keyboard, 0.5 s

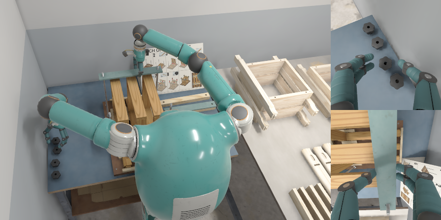R -72 1011 1121, -4 100 -1, -25 0 97, 40, tips 0 -29 145, 12 28 147, -12 28 146. L -489 1276 831, -16 83 -54, -96 0 29, 53, tips 0 36 145, 12 -35 146, -12 -34 147. Base. Camera 1360, 5 76 65, 100 -7 0

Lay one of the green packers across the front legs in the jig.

R> f8 x14
